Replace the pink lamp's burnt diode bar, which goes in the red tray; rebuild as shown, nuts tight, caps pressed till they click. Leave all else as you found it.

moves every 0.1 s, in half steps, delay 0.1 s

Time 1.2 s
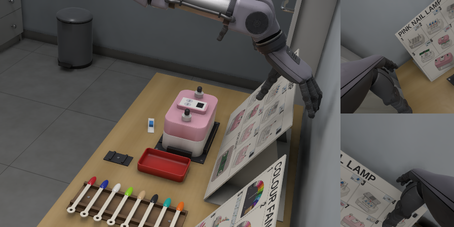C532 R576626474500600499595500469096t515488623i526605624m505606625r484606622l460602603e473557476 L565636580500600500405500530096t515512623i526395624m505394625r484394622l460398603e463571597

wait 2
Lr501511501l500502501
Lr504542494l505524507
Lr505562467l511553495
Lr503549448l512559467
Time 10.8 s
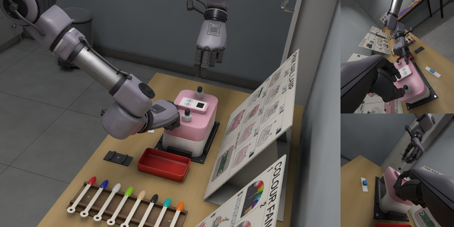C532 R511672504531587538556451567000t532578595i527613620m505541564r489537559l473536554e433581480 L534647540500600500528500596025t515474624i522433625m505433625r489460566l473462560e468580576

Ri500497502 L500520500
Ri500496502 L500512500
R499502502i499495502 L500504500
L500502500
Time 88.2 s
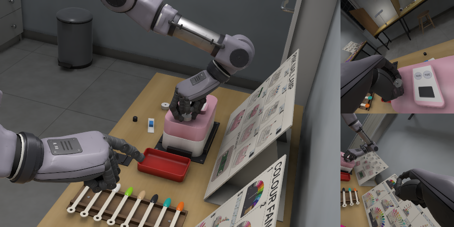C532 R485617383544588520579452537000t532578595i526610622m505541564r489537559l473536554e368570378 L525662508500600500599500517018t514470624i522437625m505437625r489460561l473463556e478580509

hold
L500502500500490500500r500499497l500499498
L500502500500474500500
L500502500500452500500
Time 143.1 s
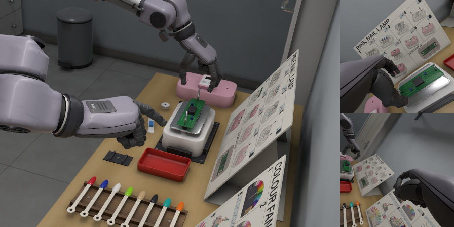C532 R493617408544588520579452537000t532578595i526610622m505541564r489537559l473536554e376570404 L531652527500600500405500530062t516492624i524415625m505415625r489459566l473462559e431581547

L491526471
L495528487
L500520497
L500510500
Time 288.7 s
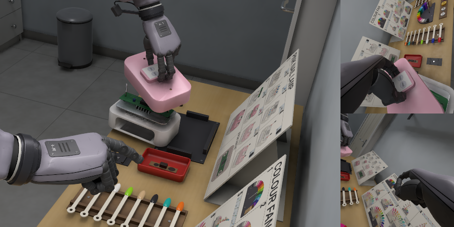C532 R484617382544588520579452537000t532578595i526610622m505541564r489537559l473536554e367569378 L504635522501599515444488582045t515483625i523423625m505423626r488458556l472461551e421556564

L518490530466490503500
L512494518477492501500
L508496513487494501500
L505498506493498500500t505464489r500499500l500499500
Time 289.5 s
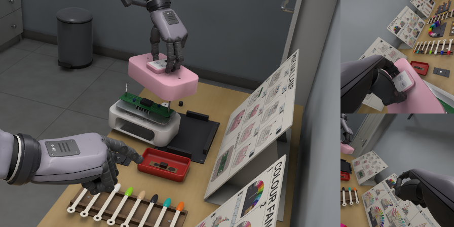C532 R484617382544588520579452537000t532578595i526610622m505541564r489537559l473536554e367570378 L506633525500600500439500580045t516483625i523422625m505423625r488457556l472460551e433541579

B500509500
B500524500
B500539500
B500547500
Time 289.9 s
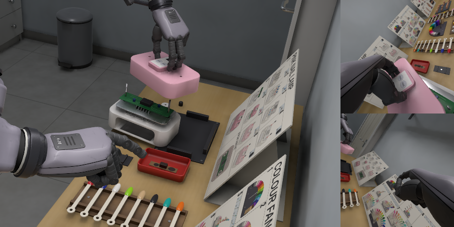C532 R488617393544588520579452537000t532578595i526610622m505541564r489537559l473536554e370569386 L510633536500600500439500580045t516483625i523422625m505423625r488457556l472460551e436542587

B500547500
B500537501
B500521501
hold
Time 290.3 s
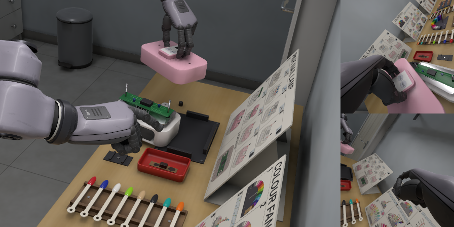C532 R492617407544588520579452537000t532578595i526610622m505541564r489537559l473536554e375570402 L515633550500600500439500579045t516483625i523422625m505423625r488457556l472460551e441541603

hold
hold
hold
hold
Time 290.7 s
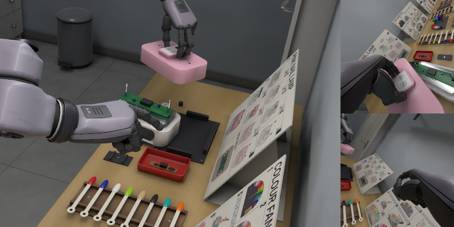C532 R492617405544588520579452537000t532578595i526610622m505541564r489537559l473536554e375570401 L514633549500600500439500579045t516483625i523422625m505423625r488457556l472460551e441541602

hold
L502490504
L505482506500498500500
L516488519500492500500
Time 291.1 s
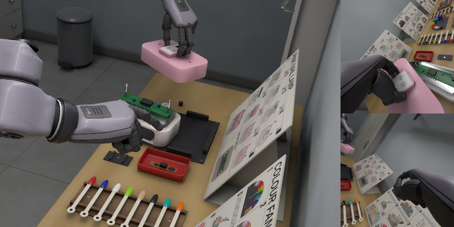C532 R492617405544588520579452537000t532578595i526610622m505541564r489537559l473536554e375569401 L515632550500600500439500579045t516483625i523422625m505423625r488457556l472460551e443538604

L530502531500484500500
L544522549500478500500t502464489
L556540559500472500500
L561550566501470498500
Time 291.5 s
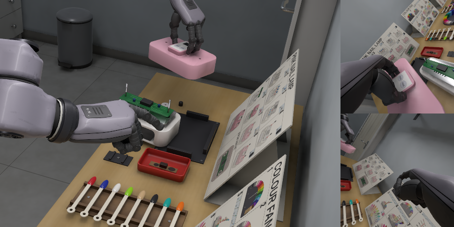C532 R492617405544588520579452537000t532578595i526610622m505541564r489537559l473536554e375570401 L525637561499600499425500566045t515483625i523423625m505423626r488457556l472460551e446541604

L563556570503468500500
L562560568503470500500
L560564567501470498500
L558564566503470500500
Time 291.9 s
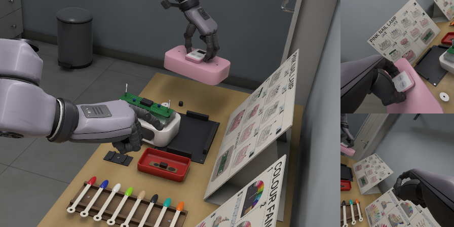C532 R492617405544588520579452537000t532578595i526610622m505541564r489537559l473536554e375570401 L539650576500600500412500547045t514483625i523423625m505423626r488457556l472460551e450554595

L557564565503470500500
L547568551503476500500
L530566534503484500500
L516558516
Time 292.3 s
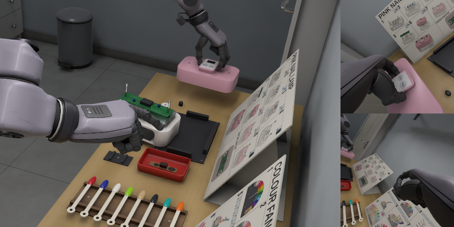C532 R492617405544588520579452537000t532578595i526610622m505541564r489537559l473536554e375570401 L547665586499600500406499533045t514483625i523423625m505423626r488457556l472460551e461566583

L505546506
L502540501
L500536500
L500530500t505464488
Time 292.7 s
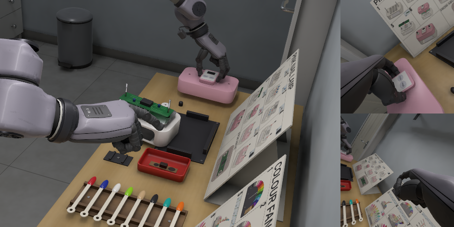C532 R492617405544588520579452537000t532578595i526610622m505541564r489537559l473536554e375570401 L548673586500600501406499533045t514483625i523423625m505423626r488457556l472460551e468570577

L500524500
hold
L500504500
hold
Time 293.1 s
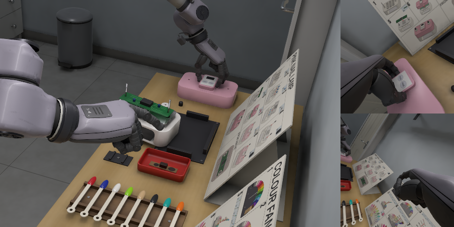C532 R492617405544588520579452537000t532578595i526610622m505541564r489537559l473536554e375570401 L548675586500600501406500533046t515484624i523423625m505423625r488457556l472460551e471571574

hold
Lt502472494i499514498m500515496
Lt501490499i500505500m500505499
Lt500501500i500499500m500499500
hold
Li500499500m500499500
Lt500500499i500499500m500499500
Lt500502500i500497500m500497500
Lt500507500i501493500m500493500r500501503l500501502
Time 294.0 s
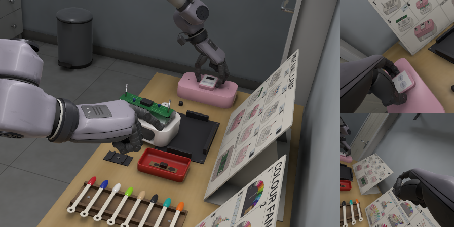C532 R492617405544588520579452537000t532578595i526610622m505541564r489537559l473536554e375570401 L548675586500600501406500533050t515487624i523421625m505421625r488457556l472460551e471571574

Lt500509500i501488500m500489500r500503506l500502505
Lt500508500i501484499m500486499r500503507l501502506
Lt500504500i501487499m500488499r500502506l500501505
Li500496500m500491500
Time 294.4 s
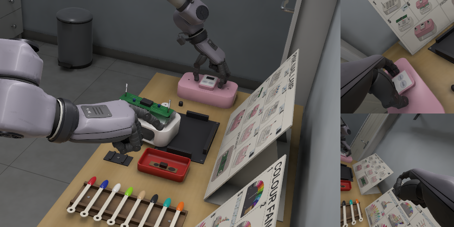C532 R492617405544588520579452537000t532578595i526610622m505541564r489537559l473536554e375570401 L548676586500600501406499533075t515496624i525404625m505407624r489460563l473462557e471571574

Li500504500r500500502l500500502
Li499507501m500499501
Lm500501500r500500501
Li500503500m500502500
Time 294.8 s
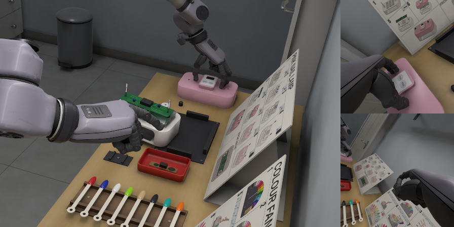C532 R492617405544588520579452537000t532578595i526610622m505541564r489537559l473536554e375570401 L548676586500600501406500533075t515496624i525409625m505404625r489460565l473462559e471571574

Lm500503501
Lm500504501
L499494502m500505500
L499484502m500505500
L499466502
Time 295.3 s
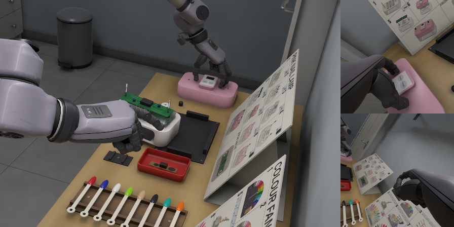C532 R492617405544588520579452537000t532578595i526610622m505541564r489537559l473536554e375570401 L548674586500600501406499533071t515496624i524411625m505409625r489460566l473462559e469571576

L500456500
L500462500
L501474498
hold
